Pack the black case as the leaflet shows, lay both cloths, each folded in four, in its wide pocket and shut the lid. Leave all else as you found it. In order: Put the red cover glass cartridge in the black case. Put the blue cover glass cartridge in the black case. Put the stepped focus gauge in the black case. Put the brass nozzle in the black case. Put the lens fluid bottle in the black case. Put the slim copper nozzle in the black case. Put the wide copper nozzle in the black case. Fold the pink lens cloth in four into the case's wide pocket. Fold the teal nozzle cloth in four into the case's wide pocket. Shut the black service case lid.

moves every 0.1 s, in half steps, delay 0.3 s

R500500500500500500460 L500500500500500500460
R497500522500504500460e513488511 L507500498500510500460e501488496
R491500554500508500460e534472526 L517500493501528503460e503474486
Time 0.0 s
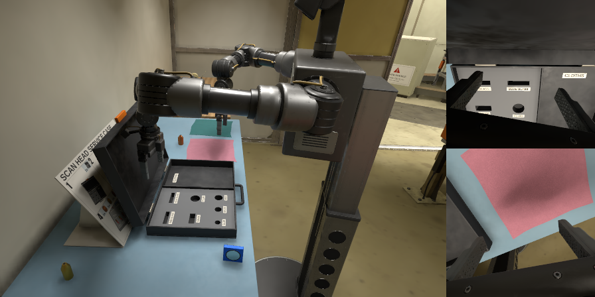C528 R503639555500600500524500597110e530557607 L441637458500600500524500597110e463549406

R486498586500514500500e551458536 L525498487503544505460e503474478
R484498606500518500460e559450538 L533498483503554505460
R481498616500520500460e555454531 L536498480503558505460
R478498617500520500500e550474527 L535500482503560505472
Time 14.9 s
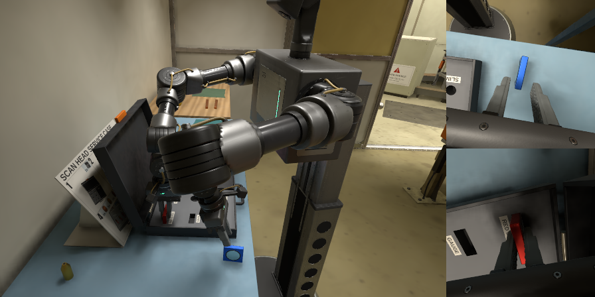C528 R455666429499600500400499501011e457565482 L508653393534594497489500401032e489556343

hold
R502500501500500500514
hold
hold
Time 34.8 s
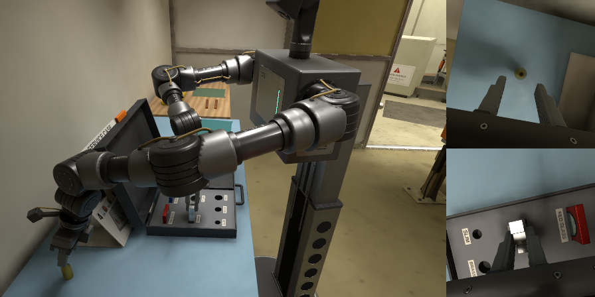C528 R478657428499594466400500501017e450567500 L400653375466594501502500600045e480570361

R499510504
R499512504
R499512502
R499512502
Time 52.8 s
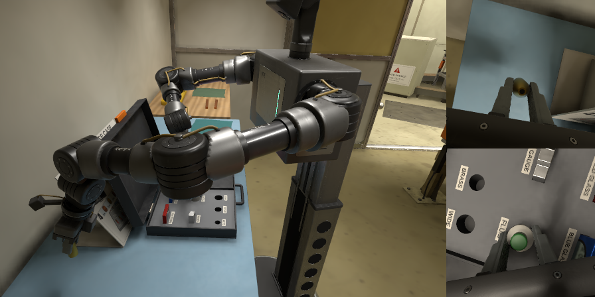C528 R478666456516594470412500452034e447574529 L404644375466594501502500600023e483565354

hold
R502478501
R502444501
R496418511500502500500
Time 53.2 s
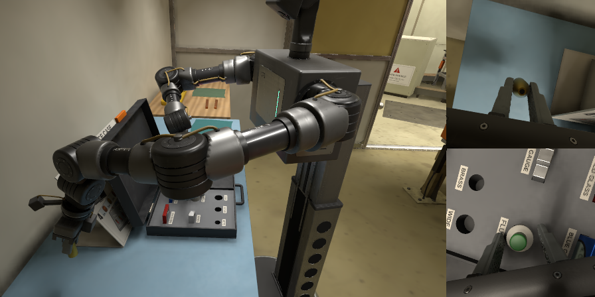C528 R478666456516594470412500452050e447574529 L404644375466594501502500600023e483565354

R492408529500504500487
R482430559500512500500e501440572
R474466590500518500500e512464605
R467494611500522500500e524486624
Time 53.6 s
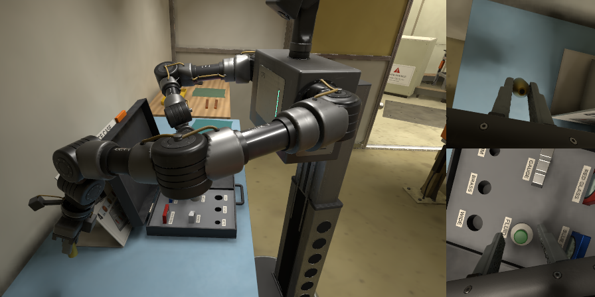C528 R478656456516594470412500452050e446567530 L404644375466594501502500600023e483565354

R465502617500522500500e536496634
R466502615500522500500e546496633
R467502613500522500500e557498626
R469504614501524498500e566498625
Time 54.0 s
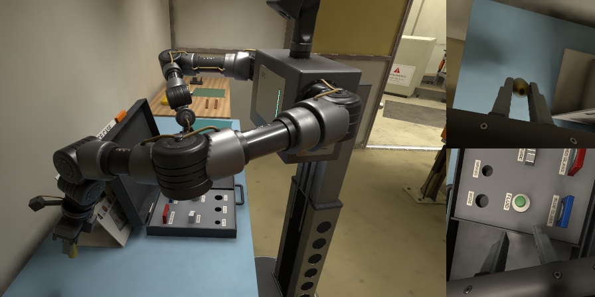C528 R474647472512594468407500462037e448559549 L404644375466594501502500600023e483565354

R466502615501524498500e573492617
R464500615500522500500
R464502615502522501500
R455502609502522501500
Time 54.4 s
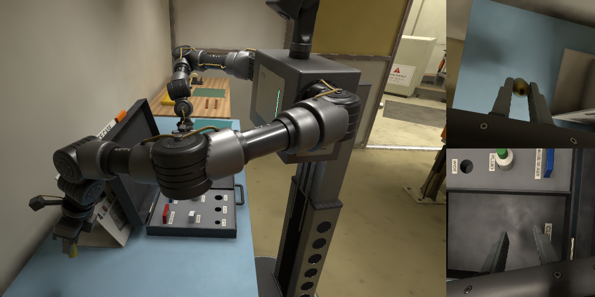C528 R467648495508594466402500478037e460559576 L404644375466594501502500600023e483565354

R441502601500520500500
R424502584500514500500
R406502568500510500500
R392500546e478490482
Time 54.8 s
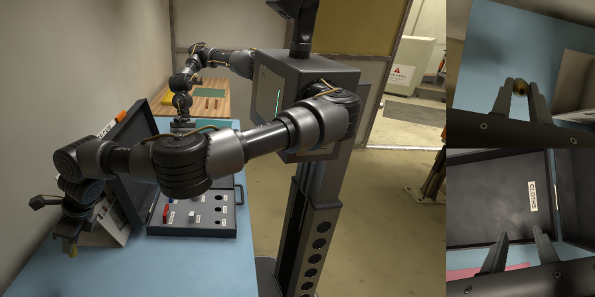C528 R459648519502594466400500494037e476557595 L404644375466594501502500600023e483565354

R384500531502502501500e455488464
R381500522e444492452
R384502520e442498445
R383504522e441502436
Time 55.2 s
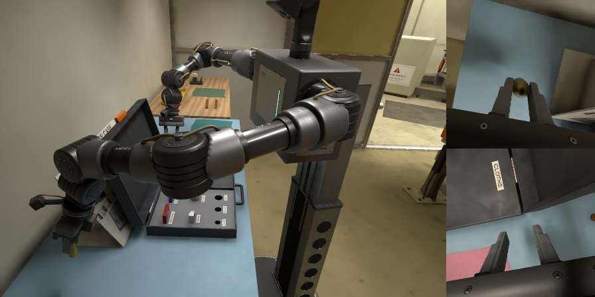C528 R442648534500594465400501501037e480557598 L404644375466594501502500600023e483565354

R384504520e439504425
R403516512e445512425
R435530499
R466532495
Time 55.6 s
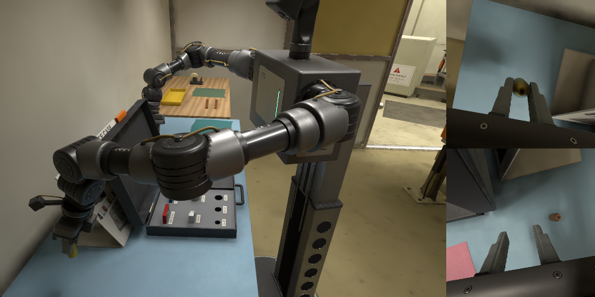C528 R418649538500594465400501501037e468556587 L404644375466594501502500600023e483565354

hold
hold
R502500501
hold
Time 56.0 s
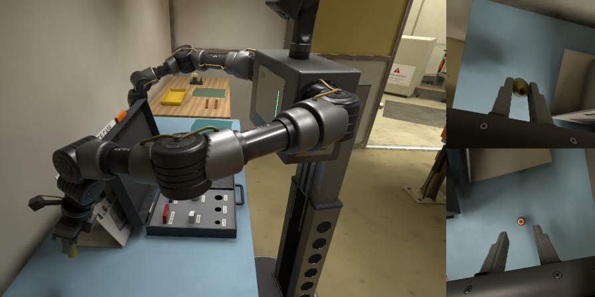C528 R403653540500594466400501501037e459559575 L404644375466594501502500600023e483565354

hold
hold
R503504499
R504520495
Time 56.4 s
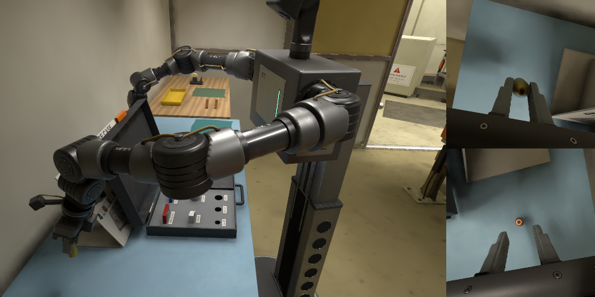C528 R402654540500594466400500501037e459560574 L404644375466594501502500600023e483565354

R504540489
R502552482
R500552481
R499544483
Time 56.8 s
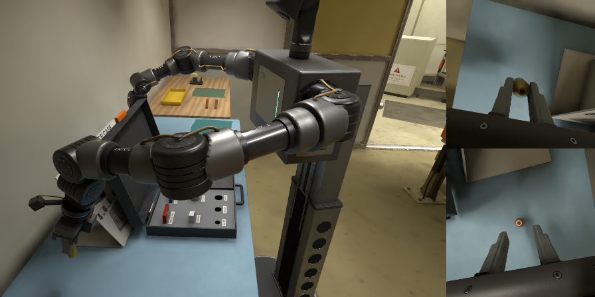C528 R403655539500594466400500501037e459561574 L404644375466594501502500600023e483565354

R500534487
R500518494
hold
R502500501
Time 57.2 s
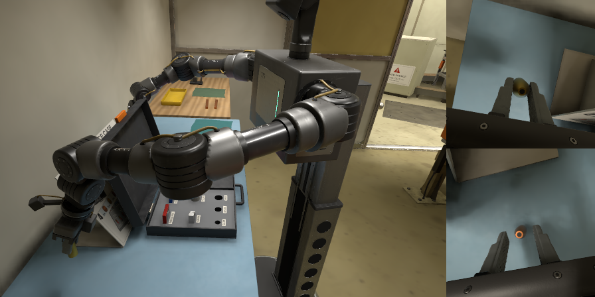C528 R403665536500594466400500501037e457567570 L404644375466594501502500600023e483565354

R502500501500500500463
hold
hold
hold
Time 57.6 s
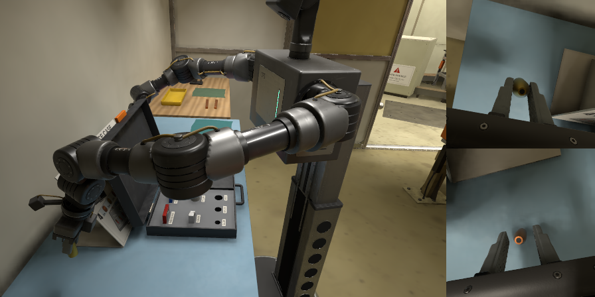C528 R403668535500594466400500501037e457569569 L404644375466594501502500600023e483565354

hold
hold
hold
hold
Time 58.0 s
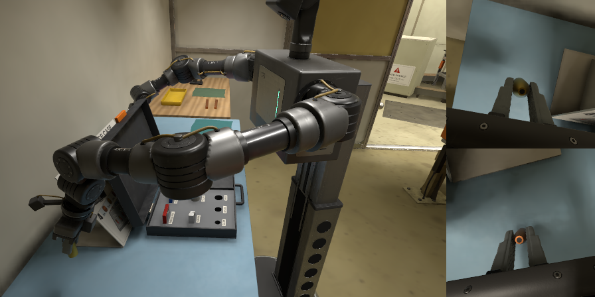C528 R403668535500594466400500501017e457569569 L404644375466594501502500600023e483565354

R501468511
R501434523
R499402534
R511396535
R542414525500498500500e537436559
R579444509500494500500e554458573
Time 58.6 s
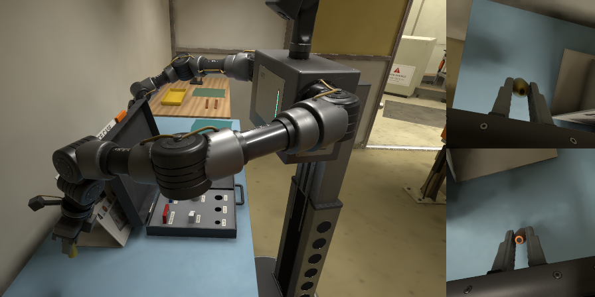C528 R402662537499594466400500501016e458565572 L404644375466594501502500600023e483565354

R607474495498490499500e561478577
R616490488498490499500
R621500483499490497500
R621502483501490498500
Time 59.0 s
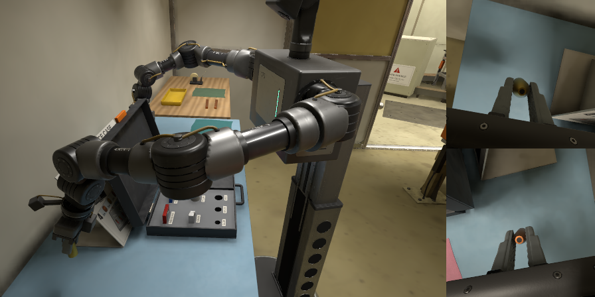C528 R410645542500594466400499500016e465554584 L404644375466594501502500600023e483565354

R620500483501488498500
R619500478500488500500
R616500467498490499500
R610498454498490499500
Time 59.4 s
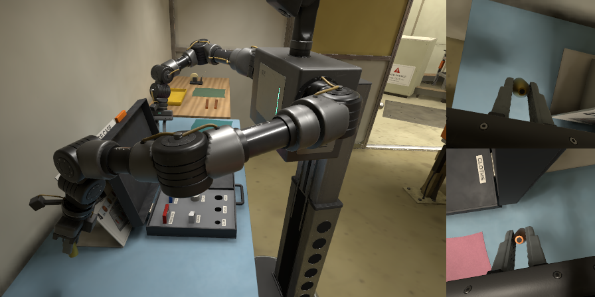C528 R434644539502594466400500493016e478553597 L404644375466594501502500600023e483565354

R595498435499488497500e487500489 Le498500499
R581500415501488498500e455496464
R561500398500488500500e429496441
R547498389500488500500
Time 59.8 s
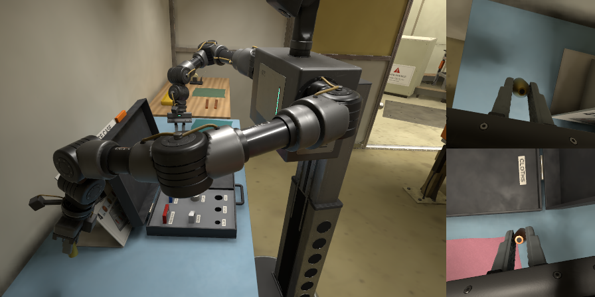C528 R457644532504594466401499486016e486555603 L404644375466594501502500600023e483565354

R540498387499490497500
R540500387498490499500
R539500389498490499500
R540498387500490500500
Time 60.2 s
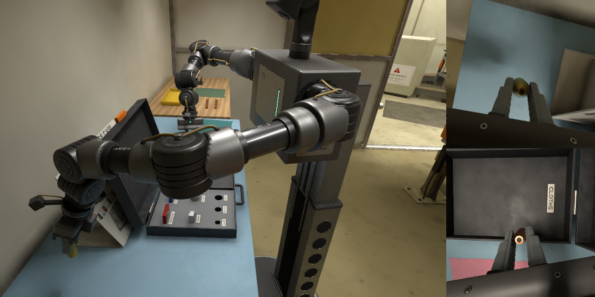C528 R471644513507594467403499477016e473555592 L404644375466594501502500600023e483565354

R538498384500490500500e430502355
R538498384500490500500e442498350
R537500388500490500500e461500352
R539498389500490500500e471500353
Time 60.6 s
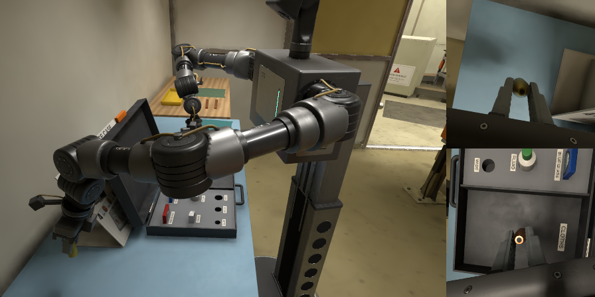C528 R478644491510594467404500471016e456557568 L404644375466594501502500600023e483565354

R539498389498490499500e482502357
R539498389497490501500
R539500389500490500500
R537496388500490500500
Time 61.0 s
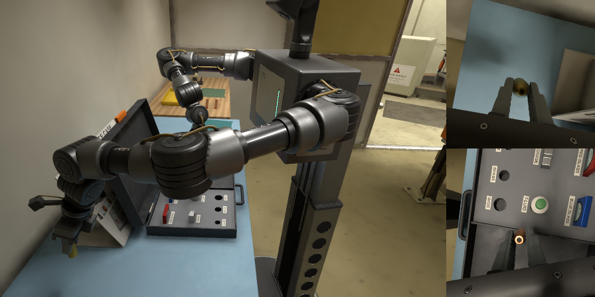C528 R486644467512594469407500464016e446557537 L404644375466594501502500600023e483565354

R540500387500490500500
R538506391497490501500e528506389
R531526411497492501500
R521548435
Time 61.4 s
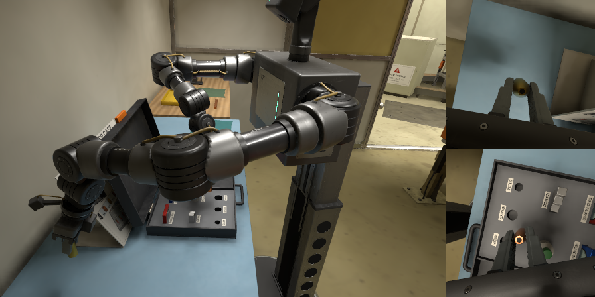C528 R493644444515594470409501458016e447557510 L404644375466594501502500600023e483565354

R511564468500498500500
R502556488
R498536499
hold
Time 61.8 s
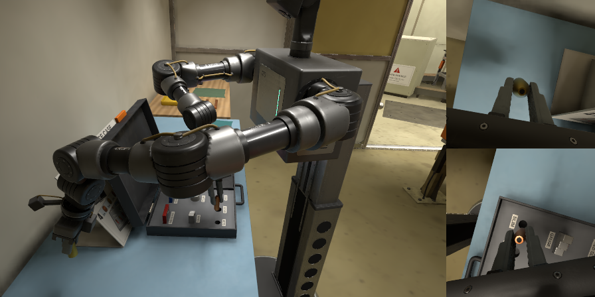C528 R500649425516594470412500453016e452562491 L404644375466594501502500600023e483565354

hold
hold
hold
R499502502
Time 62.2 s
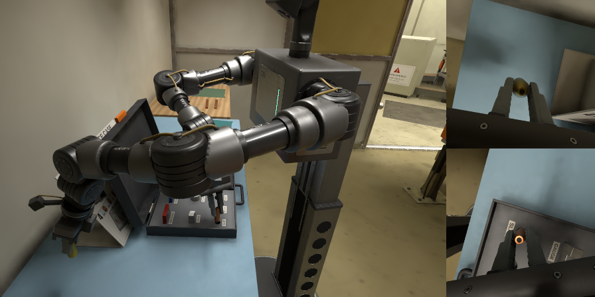C528 R500657424516594470412500452016e454569489 L404644375466594501502500600023e483565354

R501508503
R503510503
R503512503
R501512503
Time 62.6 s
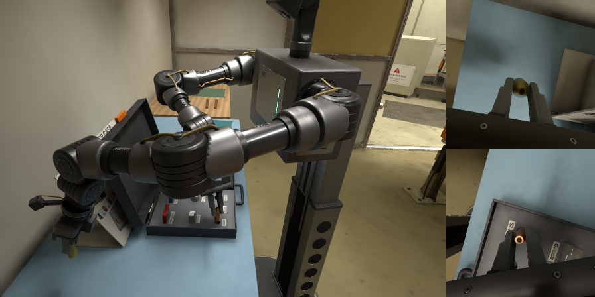C528 R500658424516594470412500452016e454569490 L404644375466594501502500600023e483565354

R501512503
R499510502
R500512500
R500512500
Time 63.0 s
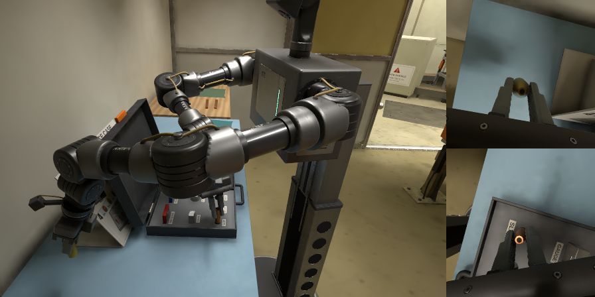C528 R500660424516594470412500452016e454571490 L404644375466594501502500600023e483565354

R502512501
R502510501
R500512500
R500512500
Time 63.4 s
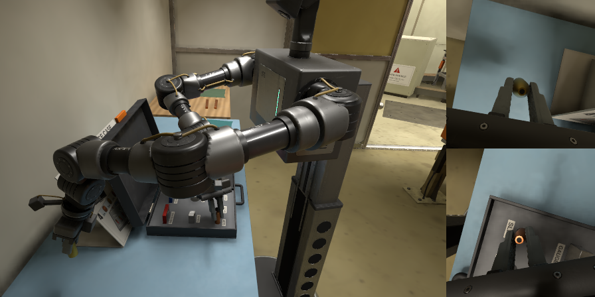C528 R500663424516594470412500452016e454573490 L404644375466594501502500600023e483565354

R500512500
R500510500
R502512501e501504498
R500500500
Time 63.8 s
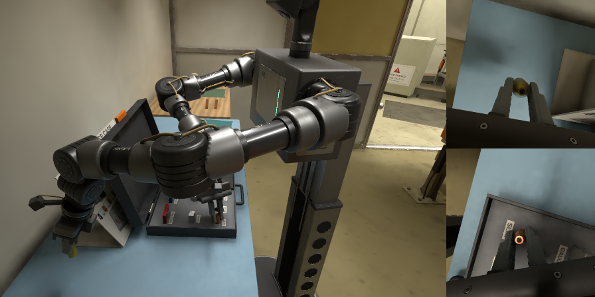C528 R500665424516594470412500452016e455575490 L404644375466594501502500600023e483565354

hold
R500500500
hold
hold
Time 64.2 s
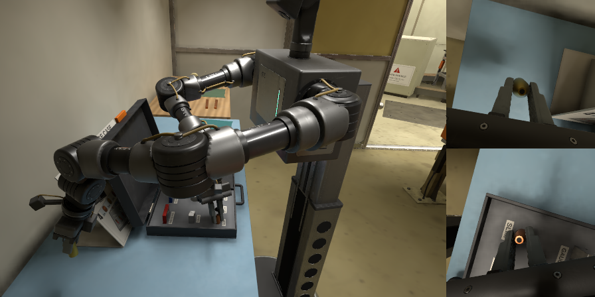C528 R500666424516594470412500452016e455575490 L404644375466594501502500600023e483565354

hold
R502500501500500500515
hold
hold
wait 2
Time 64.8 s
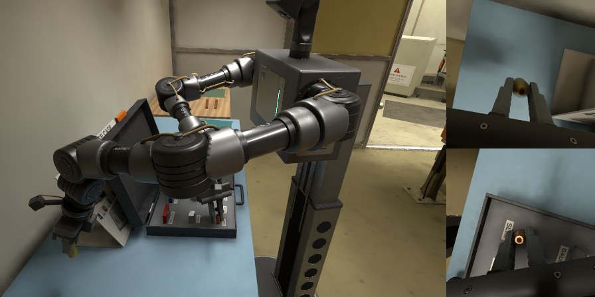C528 R500666424516594470412500452016e455575490 L404644375466594501502500600023e483565354

R500478500 L517498512500510500500
R499446502 L541498530500526500500
R496418511 L566500549500542500500
R493408527502500501526 L584500564500552500500
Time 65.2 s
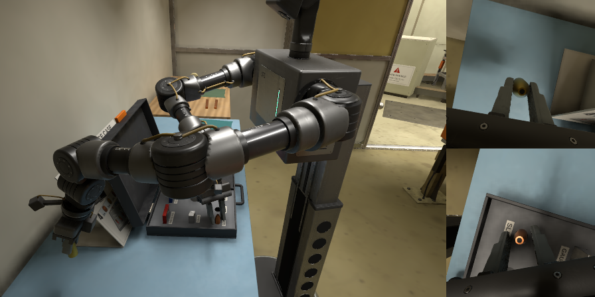C528 R500666424516594470412500452031e455576490 L404644375466594501502500600023e483565354

R482428555504498501500 L593500569500558500500e532498454
R470464589506498502500 L594498571501560498500e527494463
R464494610506500502500 L592500571501560498500e523492470
R461504618506500502500 L592500573501560498500
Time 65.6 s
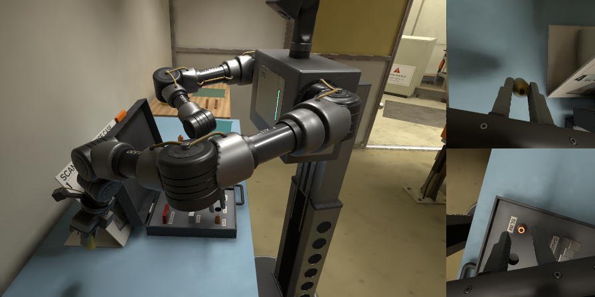C528 R499652426516594470412500452031e452565492 L415644383467594509527501596023e488565345

R459502617507500504500 L594498571501560498500
R462502614507500504500 L596500567501560498500
R462502614508500503500 L598500568501560498500
R462504614508500503500e501482612 L598500568501560498500
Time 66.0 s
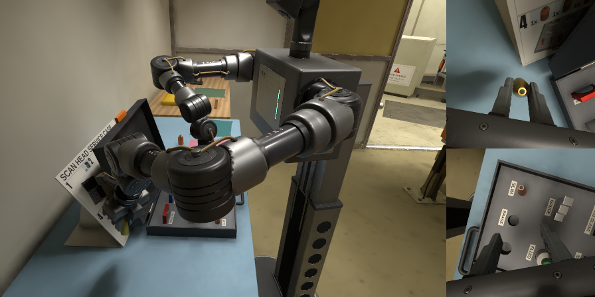C528 R493648446514595473412500452057e447559509 L434644397473594521564501577023e493564339

R462504616508500503500e507482614 L597500570501560498500
R462502616507500504500 L597500570500560500500
R462502614507500504500 L598500568500560500500e478496529
R460502615507500504500 L598500566501560498500
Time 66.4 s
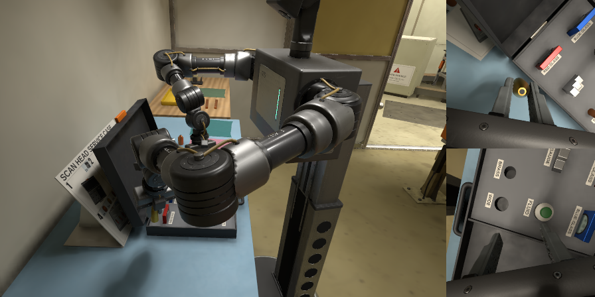C528 R485648469512597478412500452057e446557532 L453644411484594530589500545023e493565338

R462500614508500503500 L596498566501560498500
R462502614508500503500 L597500564501558498500
R462502614507500504500e556488605 L595502563500558500500
R460502615507500504500e563486603 L595506563500558500500
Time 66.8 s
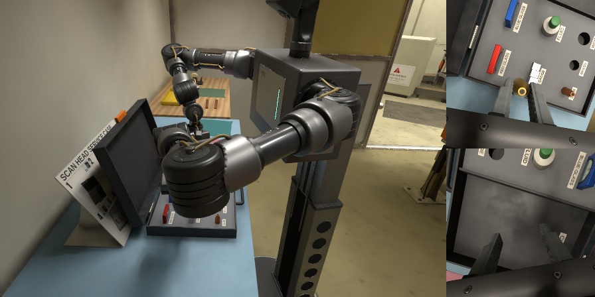C528 R477648493509598482412500452057e451554557 L473644424498594534600501505023e490565343

R460500613507500504500e566488593 L579522554500550500500
R460502615507500504500e570492588 L561542539501538498500
R462502614507500504500 L535556522501522498500
R461500611507500504500 L514556509
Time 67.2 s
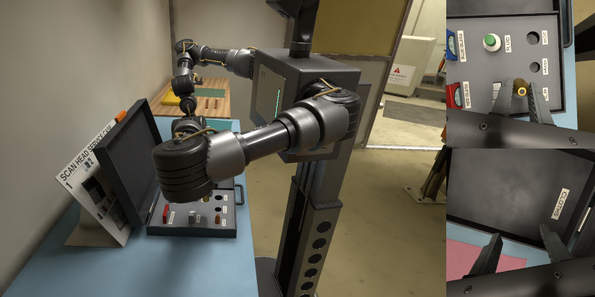C528 R470649516507599487412500452057e462552579 L492645437511594532594500465023e483567355

R461502611508500503500e568512562 L504544499
R460502613509500503500e563516552
R462502616509500505500e559508545
R462500616507500504500e553504537 L500498500
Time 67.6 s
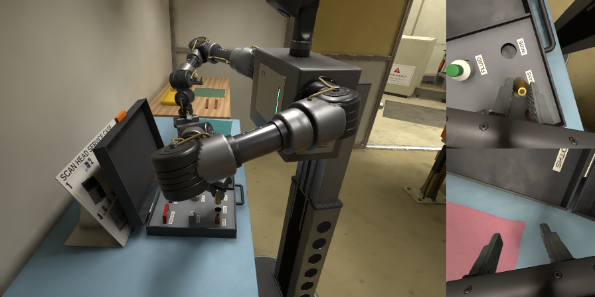C528 R462649539505599491412500452057e477551596 L501655443518594529586500448023e481576363

R462502616507500504500
R462506609507500504500
R466516590507500504500
R477528564
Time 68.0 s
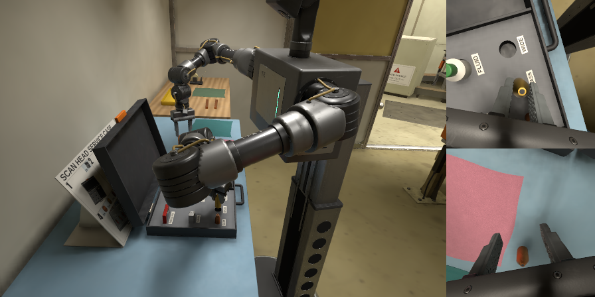C528 R454649563503600495413500451057e489553606 L501657443518594529586500449023e481578363

R487528534504500501500
R494516513
hold
hold
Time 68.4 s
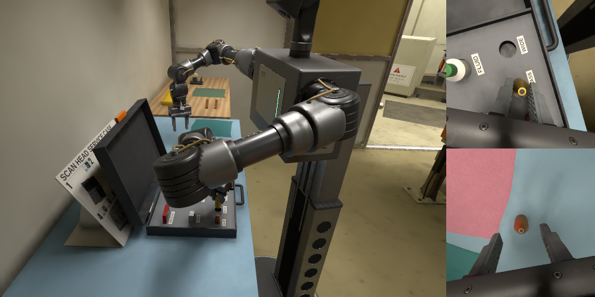C528 R448653581501600499413500451057e495555609 L501657443518594529586500449023e481578363

hold
hold
hold
L500502500
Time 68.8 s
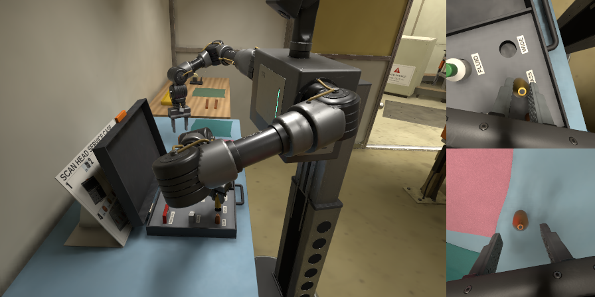C528 R448655583500600500413500451057e494556608 L501657442518594529586500449023e481578363

L501508498
L501512496
L501512496
L501510498
L500510500
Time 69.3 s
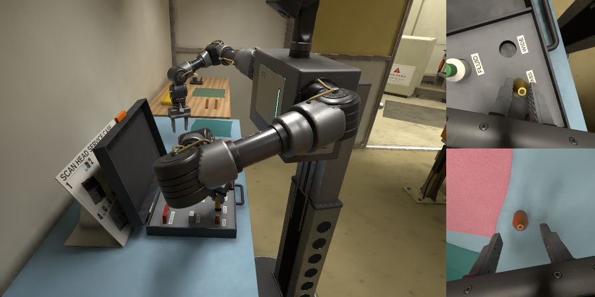C528 R448655583500600500413500451057e494556608 L501658442518594529586500448023e481579363

L500512500
L500512500
L500512500
L500510500
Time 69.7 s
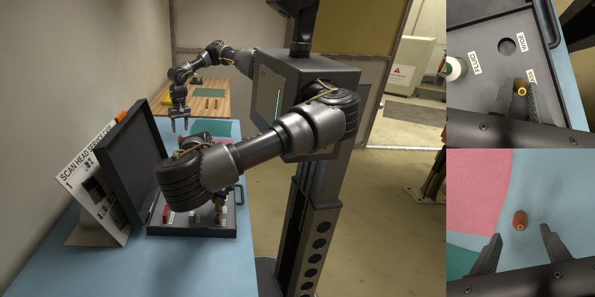C528 R448655583500600500413500451057e494556608 L501660442518594529586500448023e482581363

L501512498
L501512498
L500512500
L500510500
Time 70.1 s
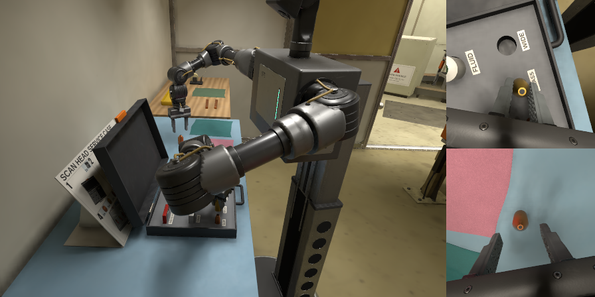C528 R448655583500600500413500451057e494556608 L501663442518594529586500449023e483583363

L500512500
L501512498
L500500500
hold
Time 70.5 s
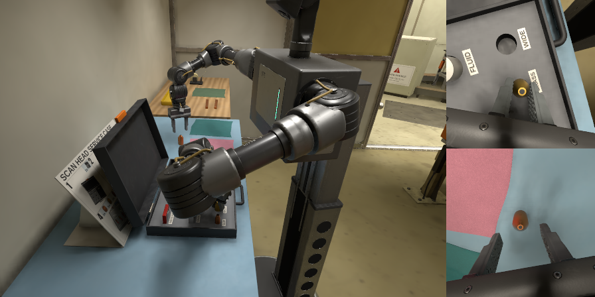C528 R448655583500600500413500451057e494556608 L501665442518594529586500449023e483585363

hold
hold
hold
hold
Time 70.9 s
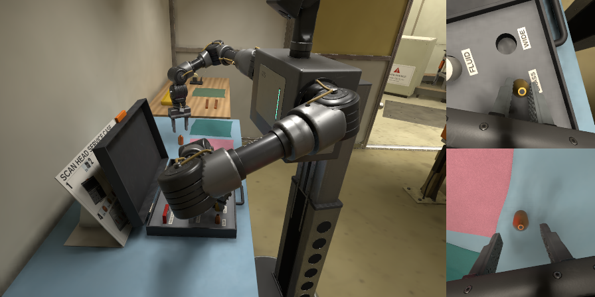C528 R448655583500600500413500451057e494556608 L501666442518594530586500449023e483585363

L501500498500500500515
hold
hold
hold
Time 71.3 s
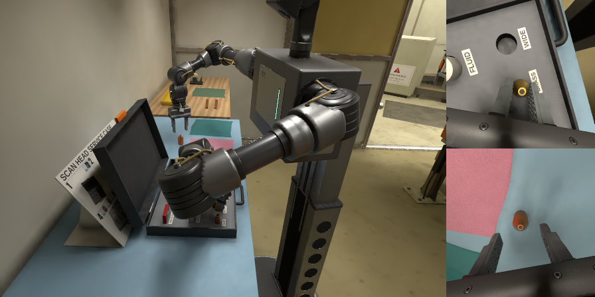C528 R448655583500600500413500451057e494556608 L501666442518594529586500449023e483585363

L500498500
L500478500
L500454500
L500434500
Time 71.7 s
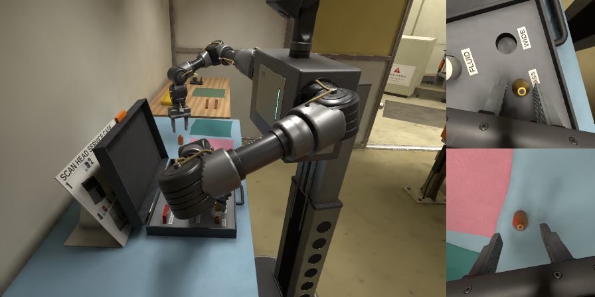C528 R448655583500600500413500451057e494556608 L501666442518594529586500449038e484585363

L502426501
L502434501
L502450501
L500472500
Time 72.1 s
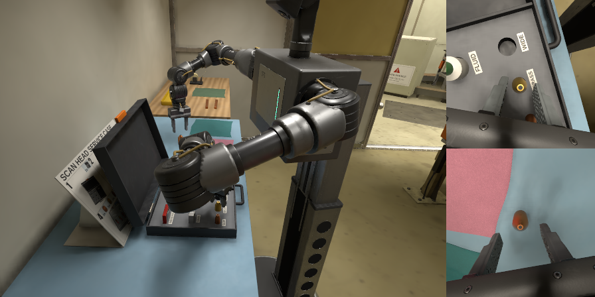C528 R448655583500600500413500451057e494556608 L501658442518594530586500449038e482579363

hold
hold
hold
R500520500 L502500501
